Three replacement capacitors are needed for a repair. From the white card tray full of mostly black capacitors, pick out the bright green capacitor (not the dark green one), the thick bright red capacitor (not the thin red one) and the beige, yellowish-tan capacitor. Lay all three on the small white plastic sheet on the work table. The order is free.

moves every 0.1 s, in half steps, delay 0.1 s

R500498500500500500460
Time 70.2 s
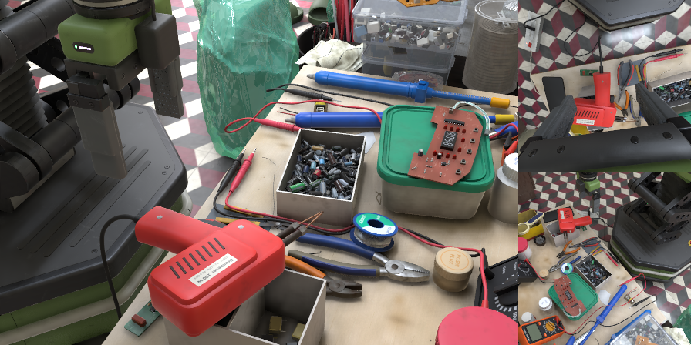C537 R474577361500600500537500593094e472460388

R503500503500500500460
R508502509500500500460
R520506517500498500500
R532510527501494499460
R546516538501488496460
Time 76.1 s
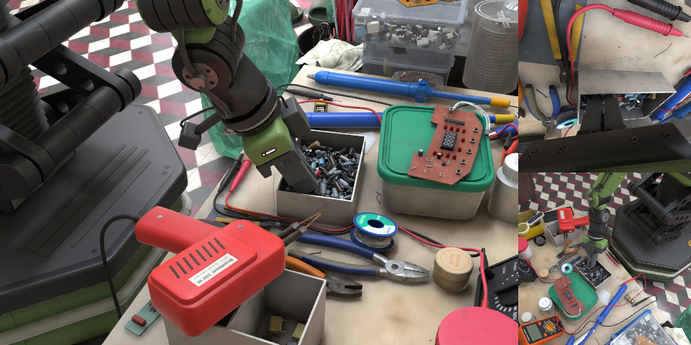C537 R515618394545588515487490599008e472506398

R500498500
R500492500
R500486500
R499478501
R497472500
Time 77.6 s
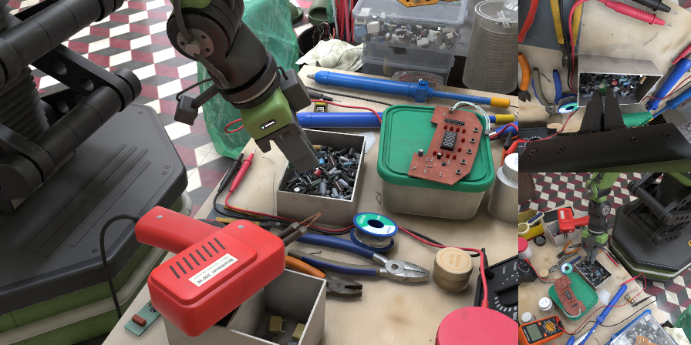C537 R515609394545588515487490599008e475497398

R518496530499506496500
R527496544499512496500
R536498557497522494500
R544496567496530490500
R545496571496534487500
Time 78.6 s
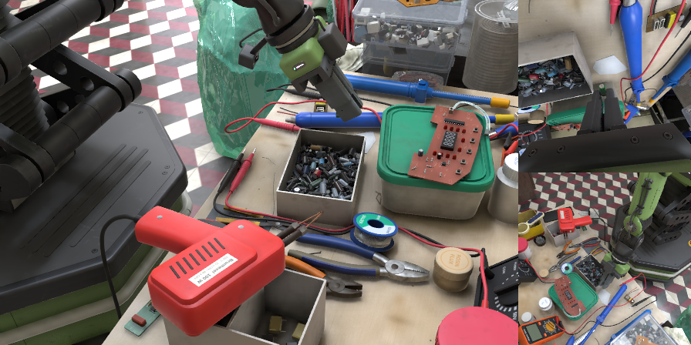C537 R534609423557582491525494597008e480499426

R527528524
R520536511
R513536501
R508530500
R507524499
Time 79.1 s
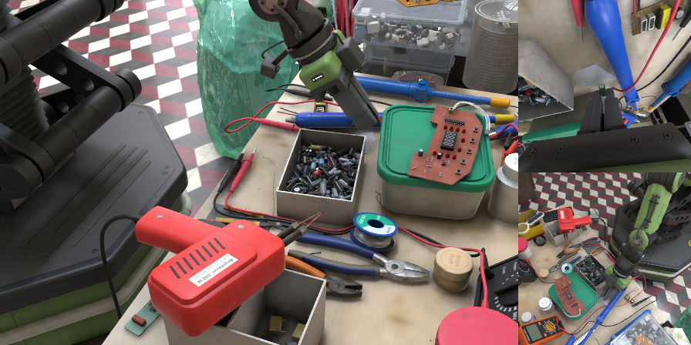C537 R540618427557582489526494596008e475513430

R506520497
R504512499
R501506499
hold
hold
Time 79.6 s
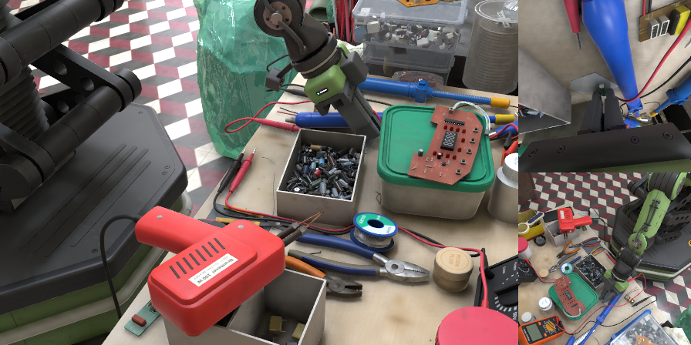C537 R541622427557582490526494596008e471520431

hold
R500498500
R500498500501500499506
hold
hold
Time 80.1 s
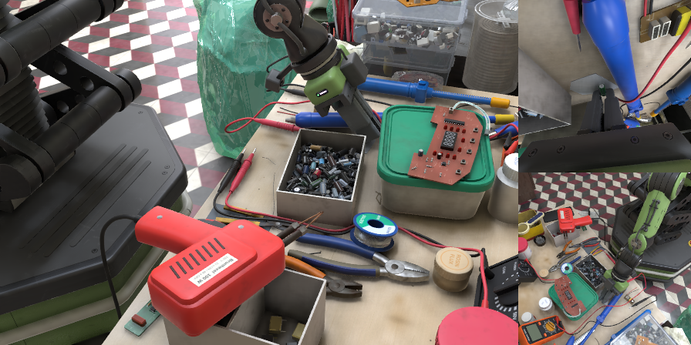C537 R541622427557581490526494596008e471520431

hold
R499494499
R497490500
R494482500
R490470501
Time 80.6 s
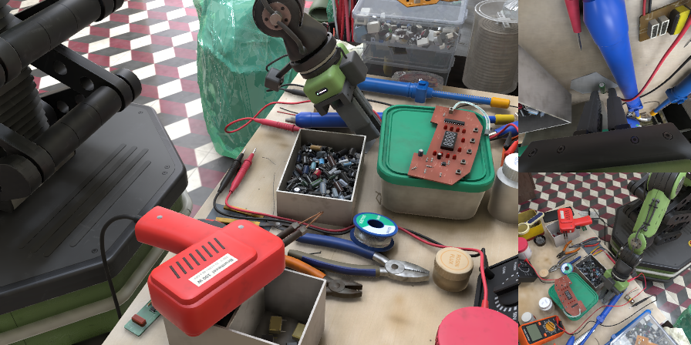C537 R540620427557581490526494596014e473517430

R487458501500502500503
R482448498500504500500
R476448493500510500500
R475460486504520499500
R476478479507532499500
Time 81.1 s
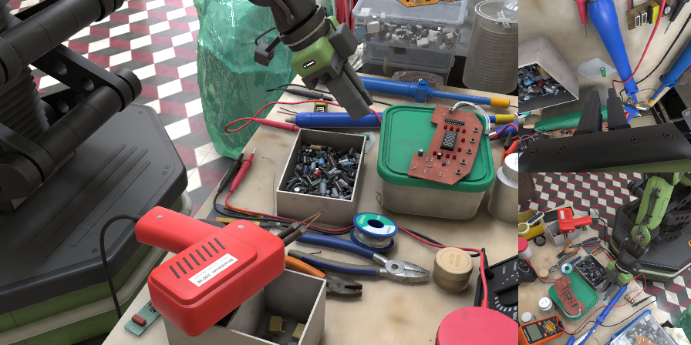C537 R536609426557581487533492594017e480501428

R479490476507538499500
R485494479507538499500
R486498480507538499500
R485498479507538499500
R483498480508538500500
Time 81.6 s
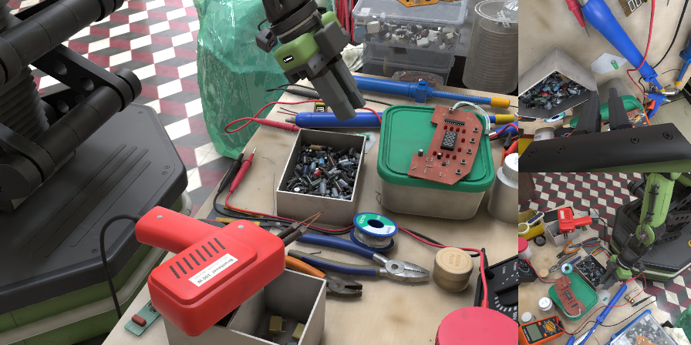C537 R531608420551582474563486577017e480501427

R483498480510538499500
R486498480508538497500
R485498479507538499500
R485498479507538499500
R483498480507538499500
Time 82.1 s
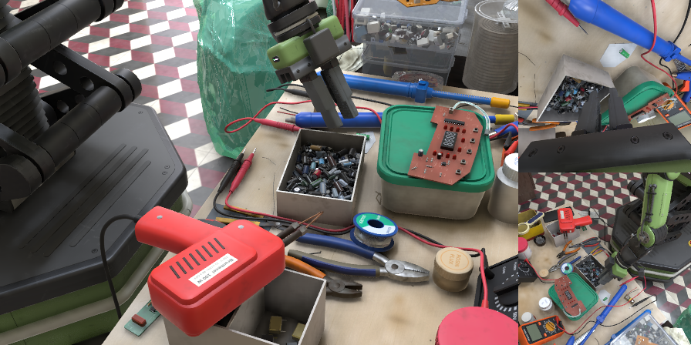C537 R528608414541584464585480549017e479503425

R485498482507538499500
R485498482507538499500
R486498480507538499500
R485498479508538497500
R483498480510538499500
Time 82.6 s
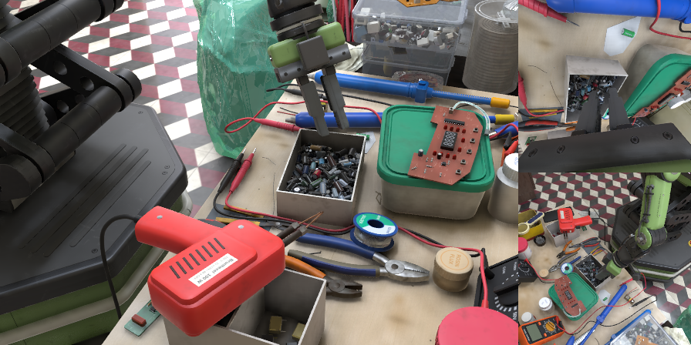C537 R524609409528586458596477516017e478505425

R485498479508538500500
R486498480507536499500
R483498480507536499500
R480498474507536499500
R479498473507532499500
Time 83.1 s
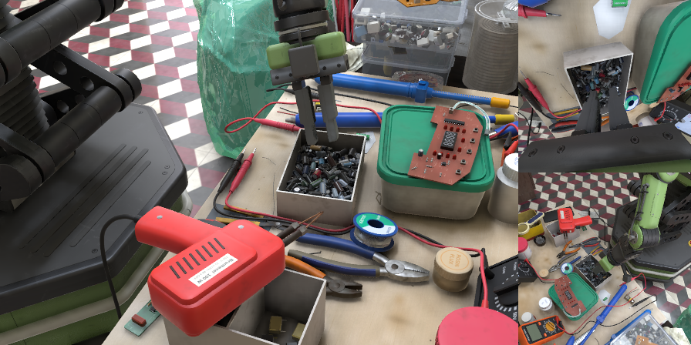C537 R520609404514589457595476481017e477508423

R480496474504522499500
R486496483
R493496490500502500500
hold
R499498499
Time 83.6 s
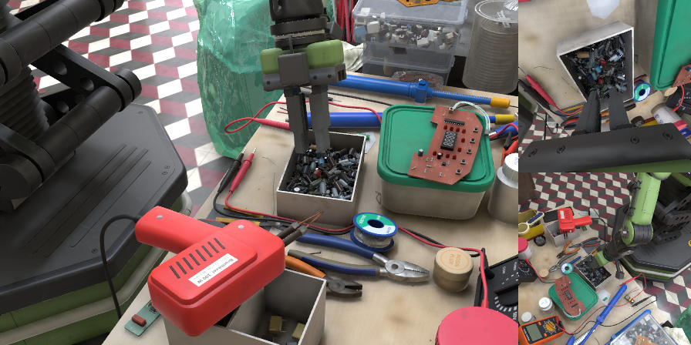C537 R517609400510590458593476471017e477507419

hold
hold
hold
R500506497497500503500
R500516494493500504500
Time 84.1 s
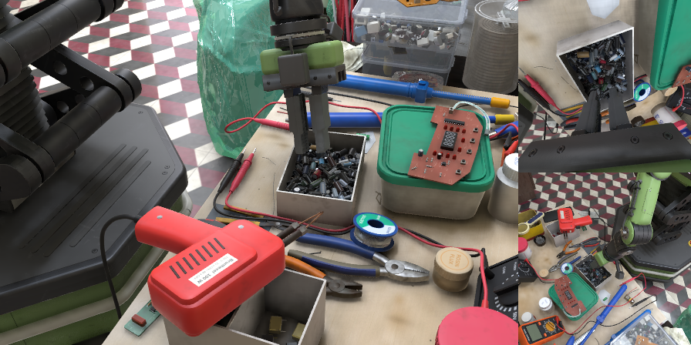C537 R517610399510590457593476472017e477509421

R497526492493500504500
R499528490493500501500e462570563
R504524496e469554545
R506516500e483526517
R499512496500500500500e494508500
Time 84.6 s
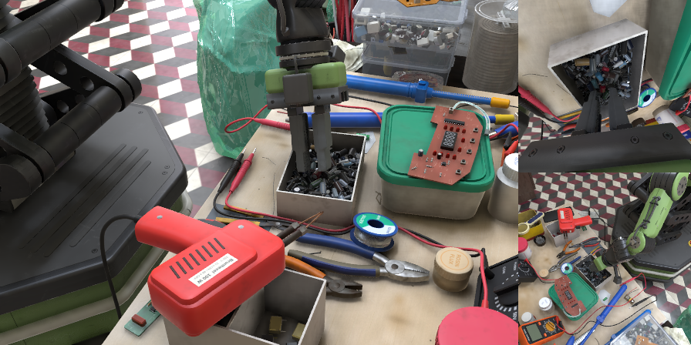C537 R518616398508588453593477473017e470522433

R497508494e497502497
Re500500497
R499500499
R499498499500500500500
hold
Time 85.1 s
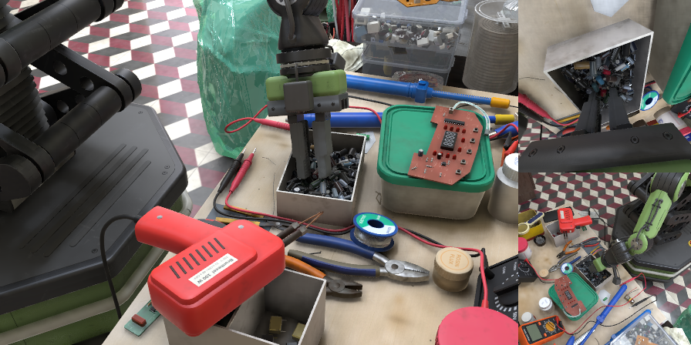C537 R517618398507588453593477473017e469522432

hold
R499498499500500500490
hold
hold
R499496501
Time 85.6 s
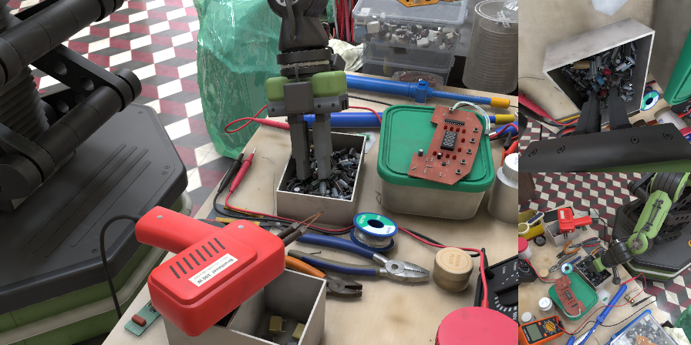C537 R517618397507588453594478473016e469523433

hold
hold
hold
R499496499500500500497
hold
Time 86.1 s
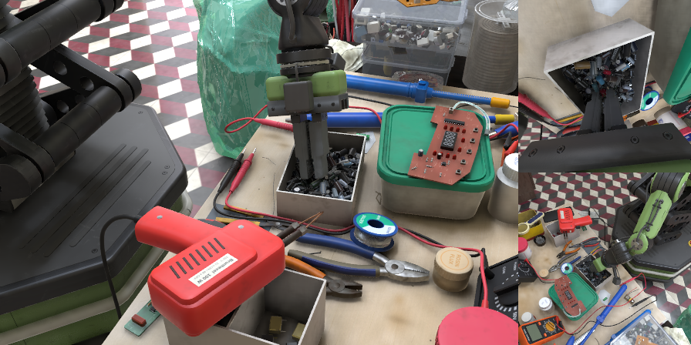C537 R517618398507588453594478473008e469523433

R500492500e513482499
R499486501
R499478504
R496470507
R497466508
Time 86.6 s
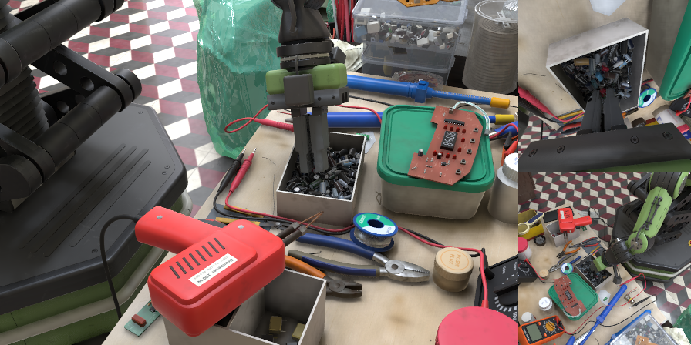C537 R517614398507588452594477473009e474514432

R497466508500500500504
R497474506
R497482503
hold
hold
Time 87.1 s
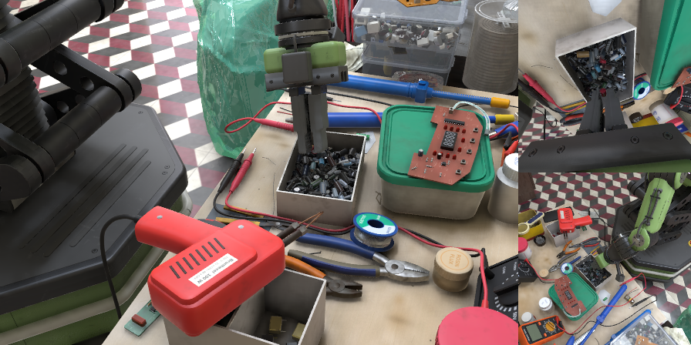C537 R517609400507588452594477473009e478506430

hold
hold
hold
hold
hold
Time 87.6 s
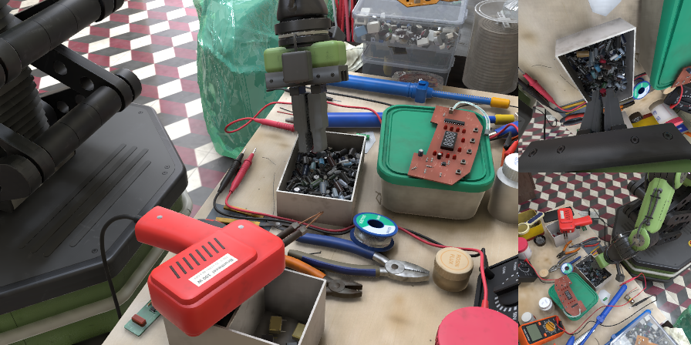C537 R517609400507588452594478473008e478506431

hold
hold
hold
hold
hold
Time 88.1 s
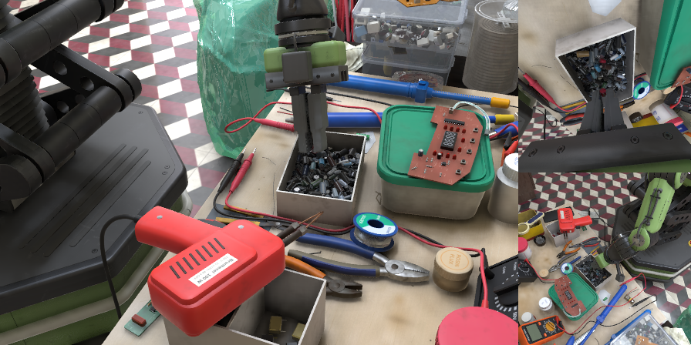C537 R517609400507588452594478473008e478506431

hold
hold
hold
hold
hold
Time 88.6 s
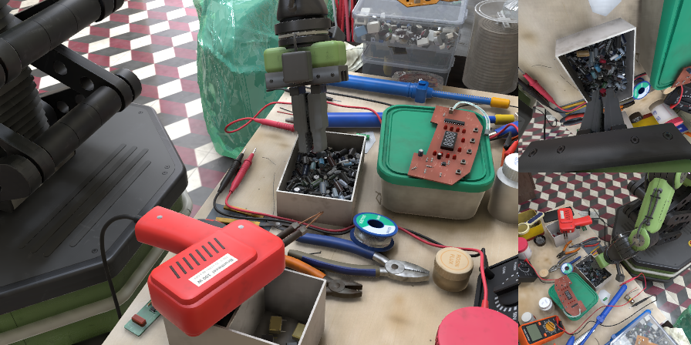C537 R517609400507588452594478473008e478506431

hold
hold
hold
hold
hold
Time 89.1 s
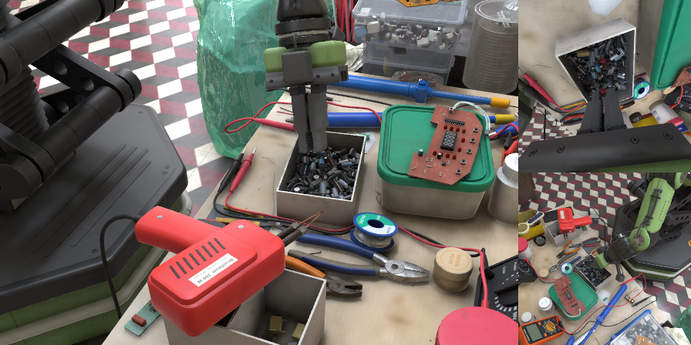C537 R517609400507588452594478473008e478506431

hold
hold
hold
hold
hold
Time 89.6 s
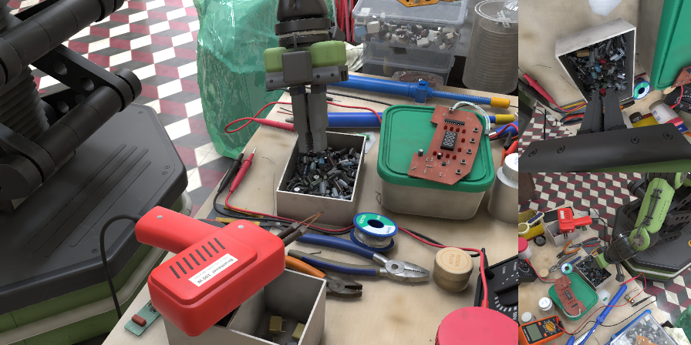C537 R517609400507588452594478473008e478506431

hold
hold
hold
R504496507500496500500
R510496516499490501500
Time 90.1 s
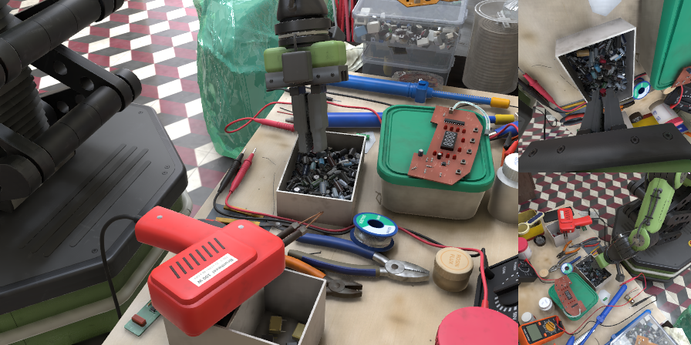C537 R517609400508588453594478474008e478506431

R513496521497480503500
R514496523494470503500
R514496520493464504500
R511496517491462506500
R511496517493462504500
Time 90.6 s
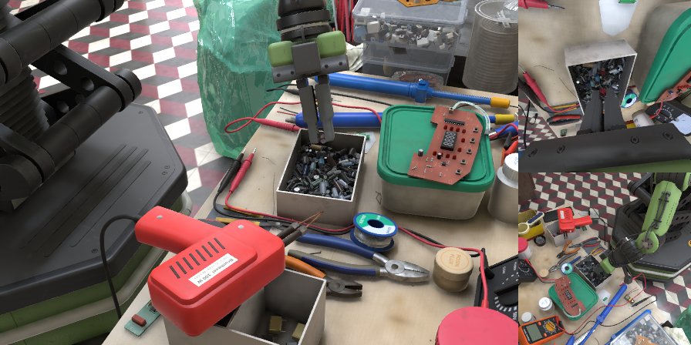C537 R521609406517586451598481500008e478505436

R511496517493464504500
R511498517493464504500
R511496517491462506500
R510496516494462506500
R510496516494462506500
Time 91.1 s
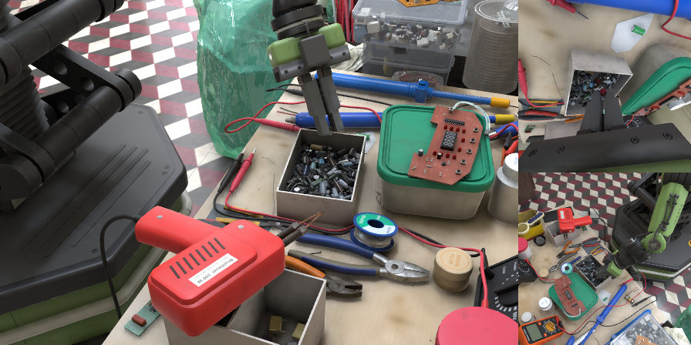C537 R524608410529583453593487534008e478503440

R510498516493462504500
R510498518493462504500
R511496517491462506500
R511496517491462506500
R511496517493464504500
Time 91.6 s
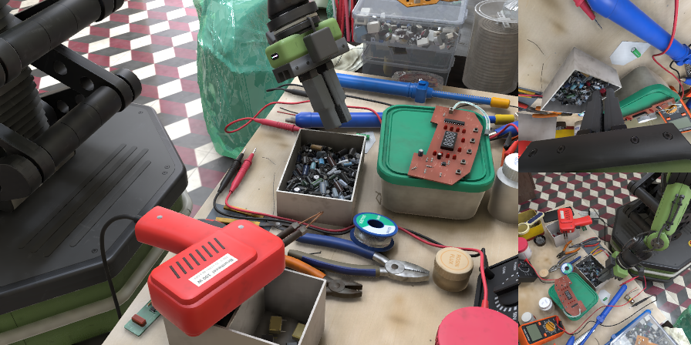C537 R527608415540582460576495565008e478501443

R511496517494464506500e499496516
R510498516494462506500
R511498517493462504500
R513502518491462506500
R517508520491464506500
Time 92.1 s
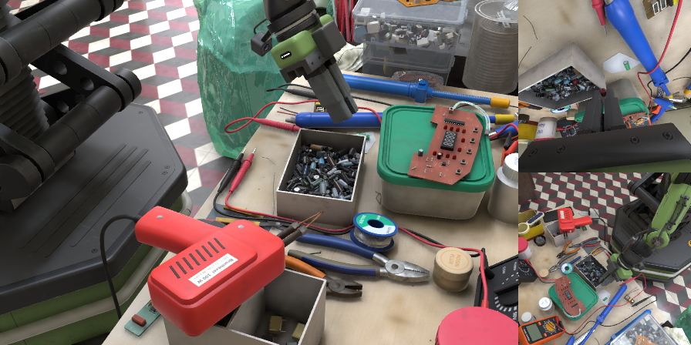C537 R530609419548582470550503587008e478501446

R518520516496476504500
R520532511499488501500
R516538501
R511536497
R509528494
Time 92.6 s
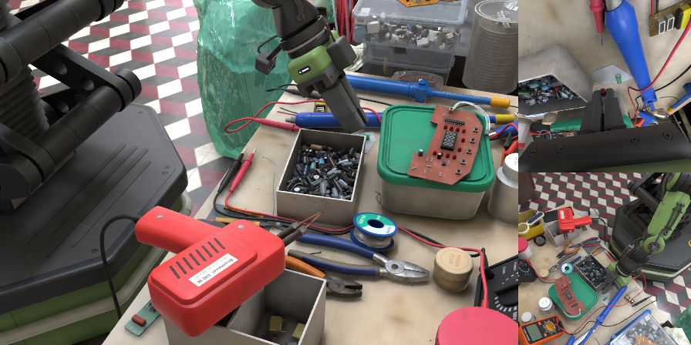C537 R535617422550582473539506592008e474513443

R507522496
R503514497
R501508499
R501502499
R500500500500498500500
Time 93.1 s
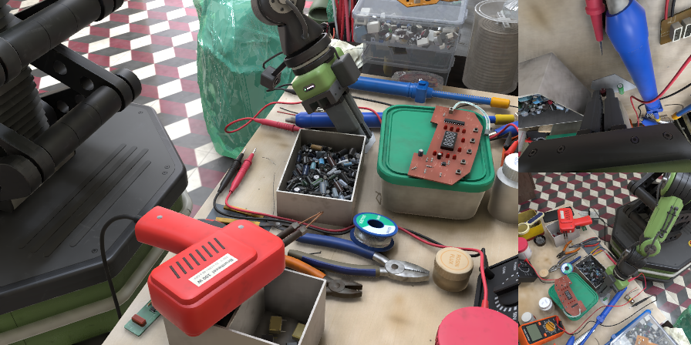C537 R536621421550582474539506592008e470520441

hold
R499496499
hold
hold
hold
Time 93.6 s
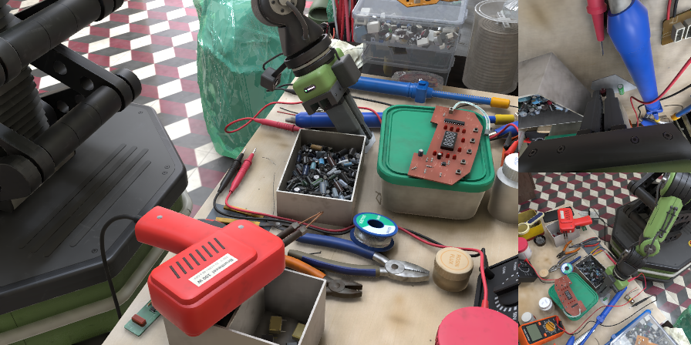C537 R536621421550582474538506592008e470520440

R499498499501500499510
R499498499501500499506
hold
R499496501
hold
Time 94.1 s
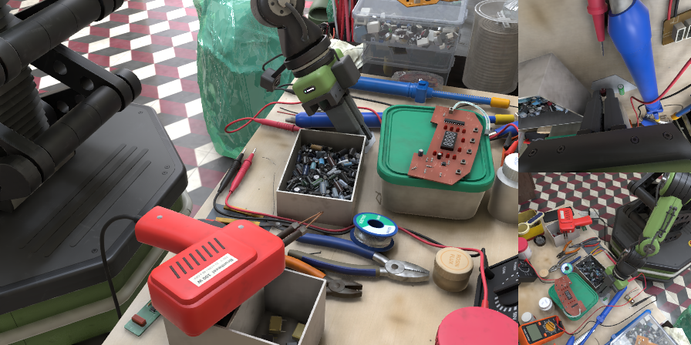C537 R536622421551582474538505592014e470519440

hold
R499496499
R497492500
R496484501
R493472504
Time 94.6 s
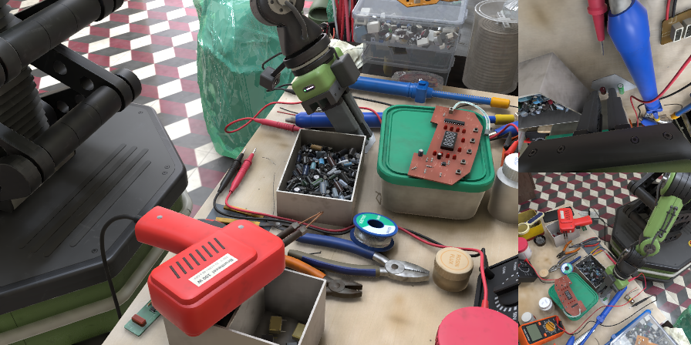C537 R536620421551582474538505592014e471517441

R490464504500502500508
R489460506503510500500
R489464506507520501500
R490470501510528501500
R492478500513532501500
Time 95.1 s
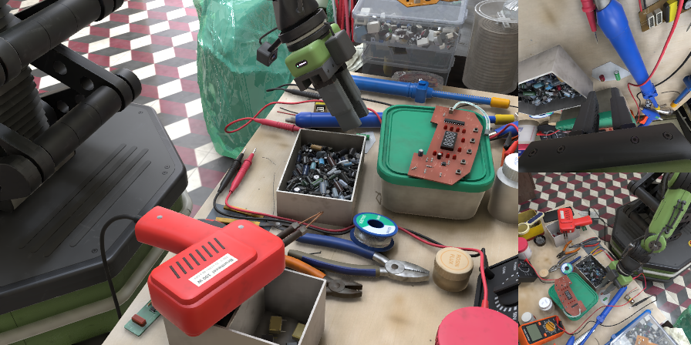C537 R533612422547584472549502587022e477505444

R490482499513534501500
R490484499513536501500
R487488496513536501500
R489488494514534500500
R487490493514534500500
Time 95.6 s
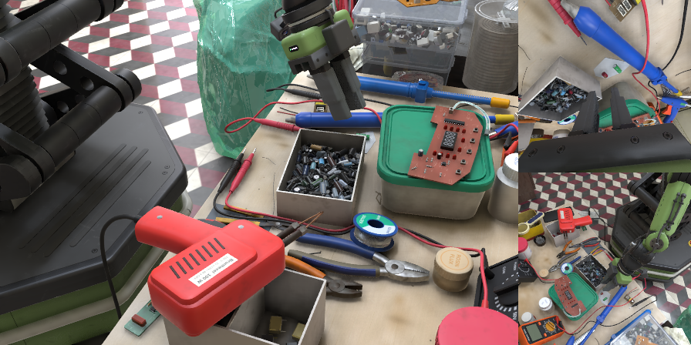C537 R531609422537588469574493567022e479500442

R486492494513534501500
R487492493513534501500
R487494493513534501500
R484496490513536501500
R484498493513536501500
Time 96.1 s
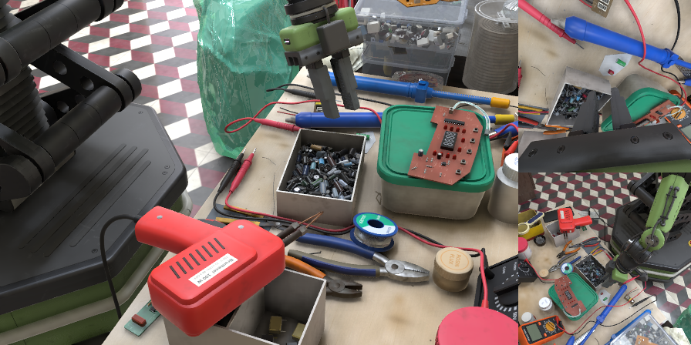C537 R528608420526592470591488539022e480498437

R486498491514534500500
R486498491514534500500
R484498490513534501500
R486498491513534501500
R486498491513534501500
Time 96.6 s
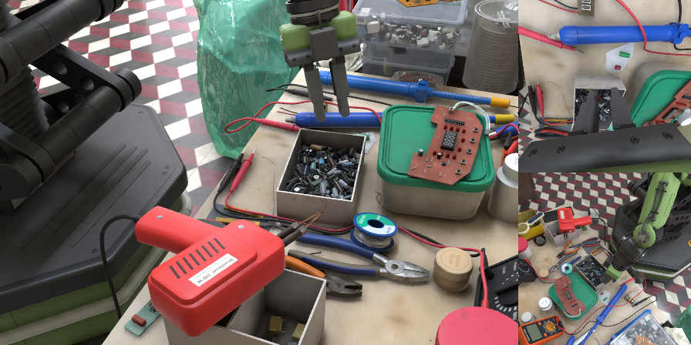C537 R524608418516595474599486507022e481498431

R484498490514534500500
R484498490514534500500
R482498487513532501500
R480498489510524501500
R483498491506514500500
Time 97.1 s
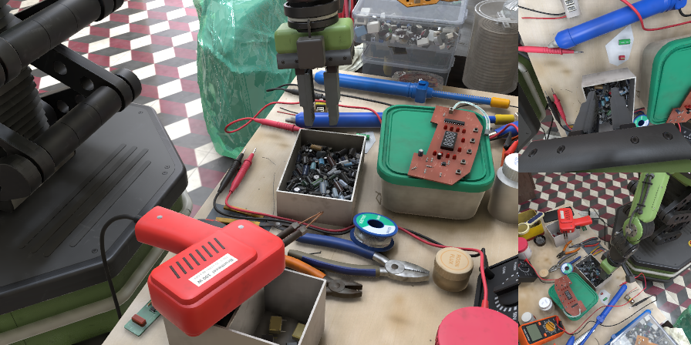C537 R520608415508598482597488478022e481497423

R492496494
R494496497
R499498499500500500500
hold
hold
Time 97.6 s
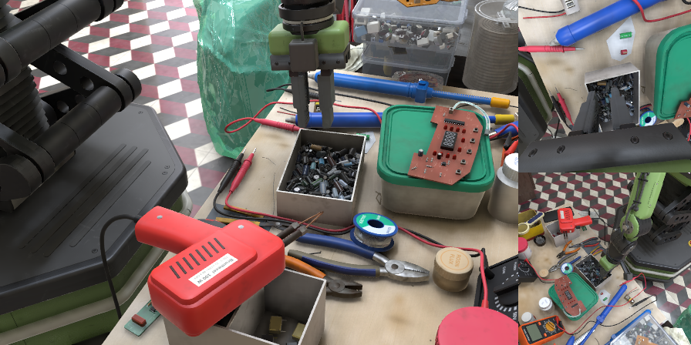C537 R519608414508598482596488475022e481496421

hold
hold
hold
hold
hold
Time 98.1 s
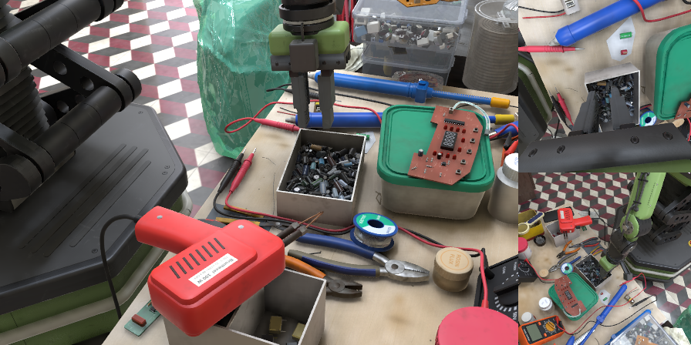C537 R519608414508598482596488475022e481496421

hold
hold
hold
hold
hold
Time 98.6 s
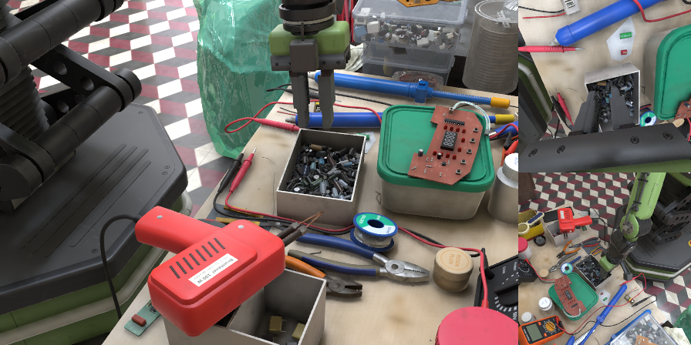C537 R519608414508598482596488475022e481496421

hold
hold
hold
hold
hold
